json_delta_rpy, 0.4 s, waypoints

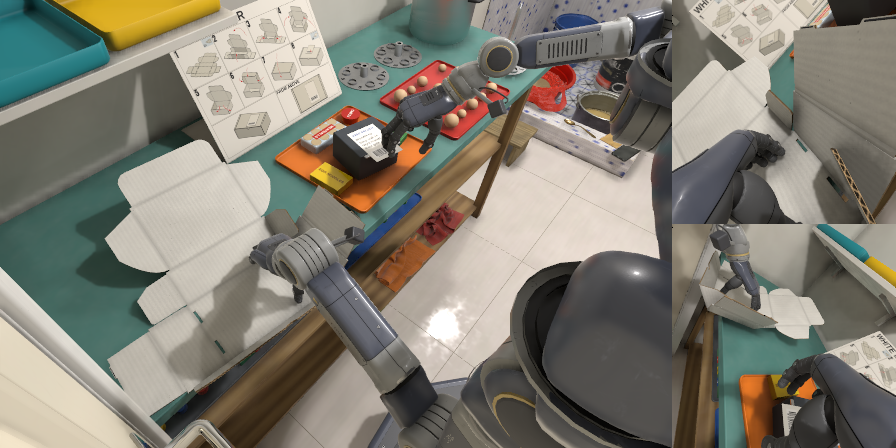R 438 -258 957, 14 7 -99, 67 72 15, 57, tips 15 11 124, 24 83 125, 6 83 125, -10 40 66, -21 39 60. L 498 80 840, 3 2 -100, -91 41 -2, 89, tips 15 5 125, 21 -99 125, 4 -99 125, -12 -99 122, -28 -99 105. Base. Camera 162 411 1544, 36 -54 -76, -82 -58 2

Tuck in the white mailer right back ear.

{"right": {"position": {"x": 16.9, "y": -77.6, "z": -10.7}, "rotation": {"roll": 2.0, "pitch": 2.6, "yaw": -2.4}, "index": {"index_x": 0.0, "index_y": 0.2, "index_z": 0.0}, "middle": {"middle_x": 0.0, "middle_y": 0.2, "middle_z": 0.0}, "little": {"little_x": 0.2, "little_y": 0.0, "little_z": 0.0}}, "left": {"position": {"x": -2.9, "y": -30.7, "z": -1.6}, "rotation": {"roll": -1.3, "pitch": 1.2, "yaw": 14.1}, "thumb": {"thumb_x": -0.2, "thumb_y": -0.1, "thumb_z": 0.0}, "index": {"index_x": 0.0, "index_y": 0.2, "index_z": 0.0}, "middle": {"middle_x": 0.0, "middle_y": -0.2, "middle_z": 0.0}, "ring": {"ring_x": 0.0, "ring_y": -0.2, "ring_z": 0.0}, "little": {"little_x": 0.1, "little_y": 0.0, "little_z": 0.0}}}
